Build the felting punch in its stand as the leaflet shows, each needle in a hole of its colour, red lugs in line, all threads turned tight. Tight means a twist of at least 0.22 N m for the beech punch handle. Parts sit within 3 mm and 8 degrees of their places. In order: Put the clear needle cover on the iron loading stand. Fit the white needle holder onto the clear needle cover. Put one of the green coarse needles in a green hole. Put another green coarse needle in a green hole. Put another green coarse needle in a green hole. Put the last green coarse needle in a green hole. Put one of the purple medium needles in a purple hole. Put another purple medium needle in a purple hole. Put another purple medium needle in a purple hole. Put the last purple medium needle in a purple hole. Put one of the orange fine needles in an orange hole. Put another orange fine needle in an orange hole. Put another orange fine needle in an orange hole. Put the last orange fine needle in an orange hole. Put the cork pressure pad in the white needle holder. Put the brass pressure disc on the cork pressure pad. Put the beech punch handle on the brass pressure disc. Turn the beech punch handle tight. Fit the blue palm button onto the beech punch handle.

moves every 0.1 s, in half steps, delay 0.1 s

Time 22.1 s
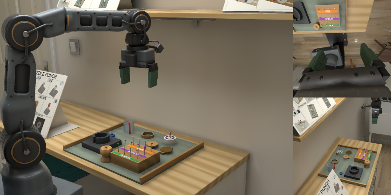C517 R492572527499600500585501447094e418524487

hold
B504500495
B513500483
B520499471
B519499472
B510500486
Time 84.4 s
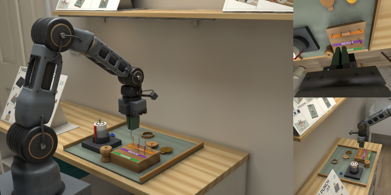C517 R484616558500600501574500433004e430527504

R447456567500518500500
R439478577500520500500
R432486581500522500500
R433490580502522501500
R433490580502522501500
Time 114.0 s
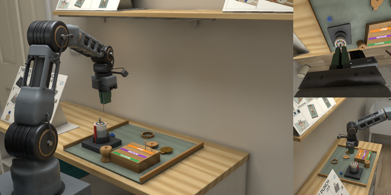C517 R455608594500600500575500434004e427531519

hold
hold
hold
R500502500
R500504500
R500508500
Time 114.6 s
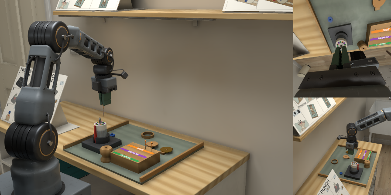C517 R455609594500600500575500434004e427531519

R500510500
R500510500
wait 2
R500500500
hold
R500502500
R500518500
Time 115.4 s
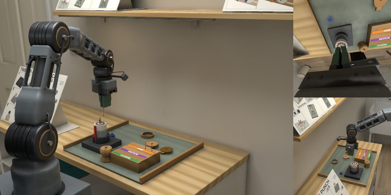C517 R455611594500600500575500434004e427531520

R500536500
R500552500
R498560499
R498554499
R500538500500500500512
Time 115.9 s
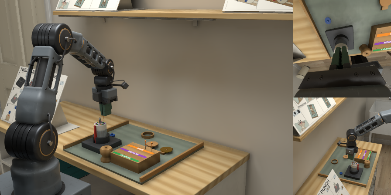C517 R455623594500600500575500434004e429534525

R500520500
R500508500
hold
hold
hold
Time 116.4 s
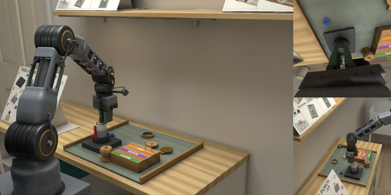C517 R455627594500600500575500434016e429535526

hold
hold
hold
R503480497
R511464491
R535474469
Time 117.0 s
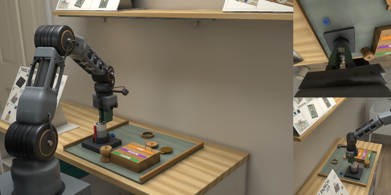C517 R455625594500600500575500434016e429533524

R560494449
R573506441
R573510441
R572512438
R572510438
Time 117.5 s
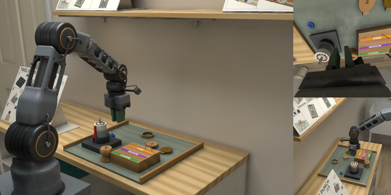C517 R472624580500600500575500434016e434532517

R574510440
R572510441
R571512440
R567514444
R547518461
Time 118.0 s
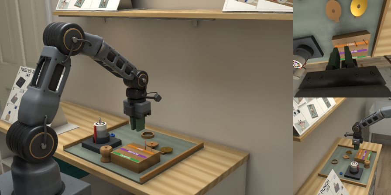C517 R492627563500600500575501434016e442532513

R526522480
R509516492
hold
hold
hold
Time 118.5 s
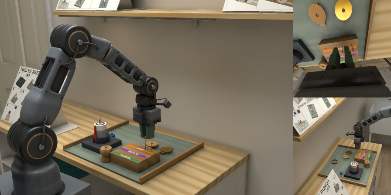C517 R497631559500600500575500434016e444534513

hold
R500514500
R499528502500500500484
R500522503
R500510500
hold
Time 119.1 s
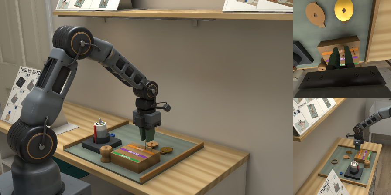C517 R497635559500600500575500434016e446535514

R500500500
hold
hold
hold
hold
R500474500
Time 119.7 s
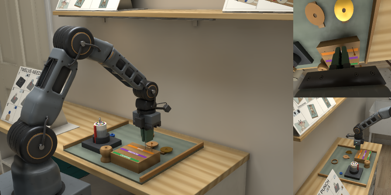C517 R497635559500600500575500434004e446535514

R500446500
R499420502
R495406506
R474410520500496500500
R452426537500490500500
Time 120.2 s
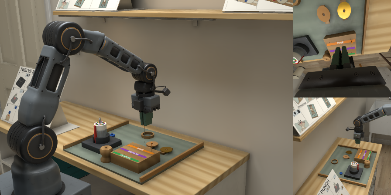C517 R495614561500600500576500435004e437530509

R433452553499484502500
R422474562499482502500
R418484567500482500500
R417484565500482500500
R417486565502482501500
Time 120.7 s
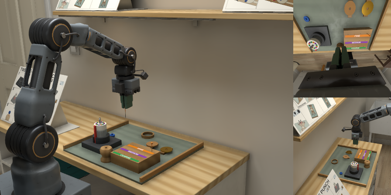C517 R474605577501600499585499448004e430528510

R417486565502482501500
R419486565500482500500
R421488564500482500500
R431500554502484501500
R448514542500488503500
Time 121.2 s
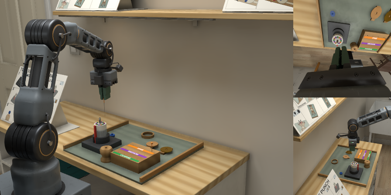C517 R452602594501600500593499463004e425530517

R473530522
R492538506
R500526500
hold
hold
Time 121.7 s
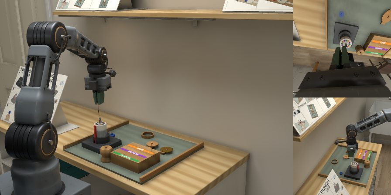C517 R448609597500600500594500465004e425531521

R501500498
hold
R500500500
R500502500
R502506501
R502510501
R500510500
R500508500
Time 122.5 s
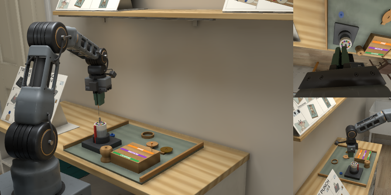C517 R448610597500600500594500465004e425532521

hold
hold
hold
R498518499
R498538499
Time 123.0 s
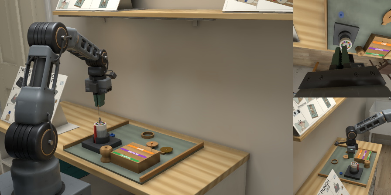C517 R448612597500600500594500465004e425532522

R498554499
R498560499
R498550499
R500538497501498498512
R500522500
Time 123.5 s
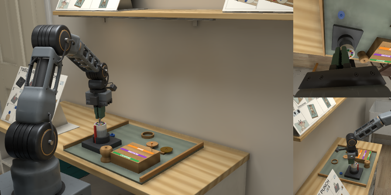C517 R448626597500600500594500466004e427534526

R500508500500500500500
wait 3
R500500500
hold
hold
R500474500
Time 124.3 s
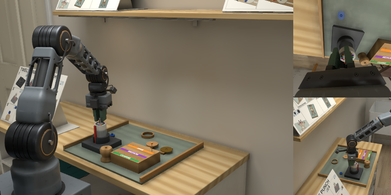C517 R448627597500600500594500466016e427535527

R504450495
R524444476500506500500
R549452453500510500500
R566472436500514500500
R573494428500516500500
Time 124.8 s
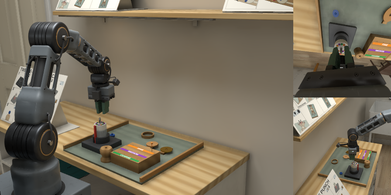C517 R455616590500600500592500461016e427530517

R577508427500516500500
R577516427500514500500
R574522427497514500500
R573526428498514499500
R574528427498514499500
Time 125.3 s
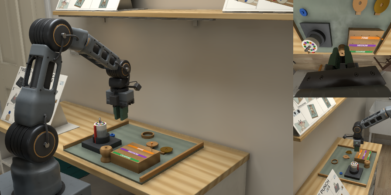C517 R476619570500600500585500448016e432529510

R574530427500514500500
R575530430500514500500
R569530433498514499500
R552532450498512499500
R529532472498510499500
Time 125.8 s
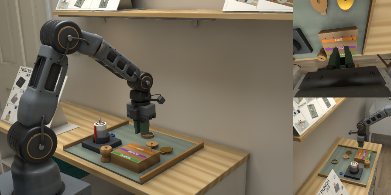C517 R495627551500600500578500437016e441531508

R512518489498508499500
R504506495
hold
hold
R500510500
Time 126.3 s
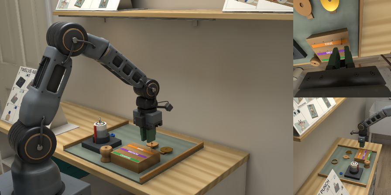C517 R498630548500600500575500434016e442531508

R501518498
R503520500
R503516500500500500484
R500510500
R500506500
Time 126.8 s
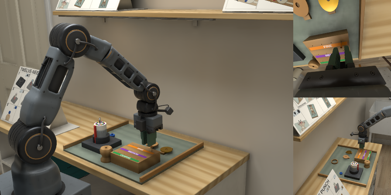C517 R498634548500600499575500434016e444532509

hold
hold
hold
hold
hold
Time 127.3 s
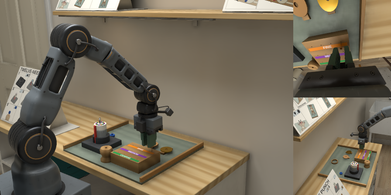C517 R498635548500600500575500434010e445533510

hold
hold
hold
R500474500
R500446500
R499422502
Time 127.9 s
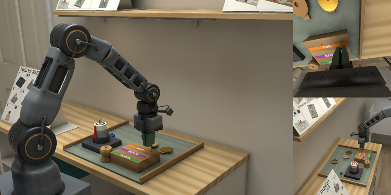C517 R498631548500600500575500434004e442531508

R493408505
R473412519
R449428535
R430456547
R419482554
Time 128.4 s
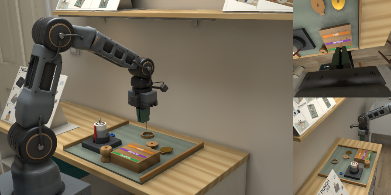C517 R490610554501600499575499434004e431526503

R412492559502500501500
R413494560
R413492560
R415492558
R411492560
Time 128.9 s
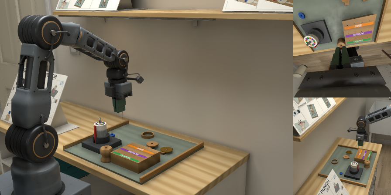C517 R467607569500600499575499434004e424526504

R412494559
R416494557
R423496552
R446512538
R476526519
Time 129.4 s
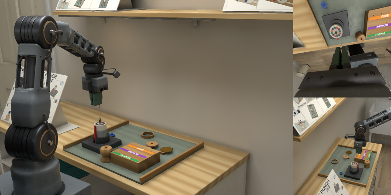C517 R444605584501600499575499434004e421526509

R492522506
hold
hold
hold
hold
hold
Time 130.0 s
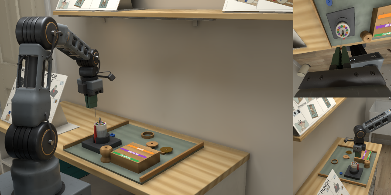C517 R442609586500600500575500434004e421527510

R502502501
R502506501
R502510501
R501510498
R501508498
R500504500
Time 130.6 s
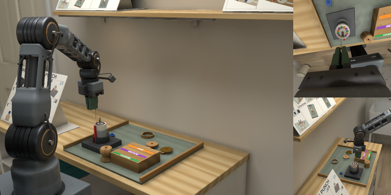C517 R443611586500600500575500434004e421527511

hold
hold
hold
R500518500
R500538500
R500554500
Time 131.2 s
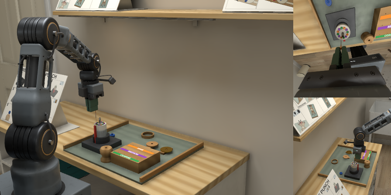C517 R442614586500600500575500434004e421527512

R498560499
R498552499
R500536500502500501512
R500520500
R500508500
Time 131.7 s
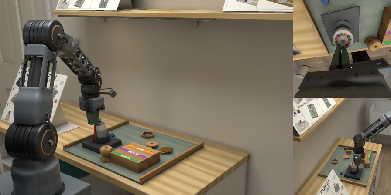C517 R442627586500600500575500434004e423530518

hold
hold
hold
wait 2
R500476500
R506452500500500500540
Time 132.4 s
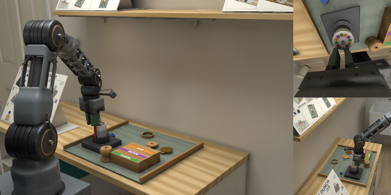C517 R442627586500600500575500434016e423530518

R525444498500500500540
R552452498498500499540
R578474499498500499539
R595498498
R600522497
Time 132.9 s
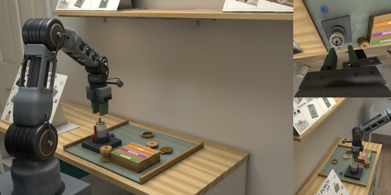C517 R455616586500600500575500434042e427530516

R598538498
R589550498
R586556498
R586560498
R584562499
